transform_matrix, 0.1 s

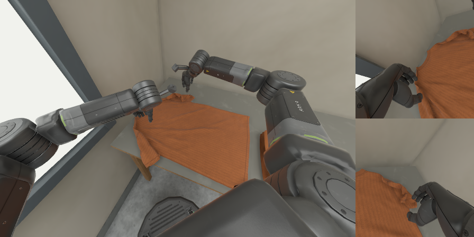R 624 -345 162, 0 0 -100, 98 -21 0, 36, tips 15 21 124, 21 72 126, 4 73 125, -13 73 122, -27 75 109. L 487 -70 162, 0 -1 -100, -98 -21 0, 36, tips 15 -22 124, 21 -72 125, 4 -73 125, -12 -73 121, -27 -75 109. Base. Head -25 46. Camera 92 -33 575, 59 -29 -75, -42 -91 2
right matrix: 0.206 0.979 -0.002 0.624 0.979 -0.206 -0.001 -0.345 -0.001 -0.002 -1.000 0.162; gripper: 0.036; thumb: 0.015 0.021 0.124; index: 0.021 0.072 0.126; middle: 0.004 0.073 0.125; ring: -0.013 0.073 0.122; little: -0.027 0.075 0.109
left matrix: 0.206 -0.978 0.000 0.487 -0.978 -0.206 -0.006 -0.070 0.006 0.001 -1.000 0.162; gripper: 0.036; thumb: 0.015 -0.022 0.124; index: 0.021 -0.072 0.125; middle: 0.004 -0.073 0.125; ring: -0.012 -0.073 0.121; little: -0.027 -0.075 0.109
base: 0.000 0.000 0.000
head: -0.436 0.804

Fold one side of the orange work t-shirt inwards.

right matrix: 0.203 0.979 0.002 0.622 0.979 -0.203 0.002 -0.347 0.002 0.001 -1.000 0.163; index: 0.021 0.073 0.126
left matrix: 0.206 -0.979 0.003 0.485 -0.979 -0.206 -0.004 -0.072 0.004 -0.002 -1.000 0.163; thumb: 0.015 -0.021 0.124; index: 0.021 -0.073 0.125; ring: -0.013 -0.073 0.121; little: -0.028 -0.075 0.109
base: -0.021 -0.009 -0.088
head: -0.438 0.804
